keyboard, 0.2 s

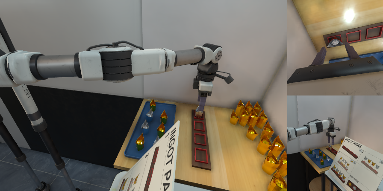R 244 405 580, 1 100 0, -23 0 -97, 61. Base. Camera 1233, -1 53 85, 100 2 0

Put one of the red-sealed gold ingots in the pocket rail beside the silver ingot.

> a9 s2 q6 l1 x24
